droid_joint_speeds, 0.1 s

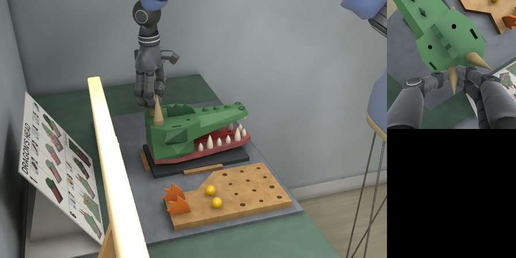R joints 126 25 -128 93 -68 30 96, 835 -172 204, 0 -1 -100, 55 84 -1, 10, tips 0 -16 176, 15 17 177, -15 17 178. Torso joints 636. Base. Camera 870 1090 809, -10 -87 -49, -99 13 -3

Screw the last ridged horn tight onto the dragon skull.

[-0.09, 0.06, 0.16, -0.02, -0.15, -0.07, 0.88, 1.00, 0.000, 0.000, 0.000, 0.000, -0.019, 0.000, 0.000, 0.000, 0.000, 0.000, 0.000, 0.000, 0.00]
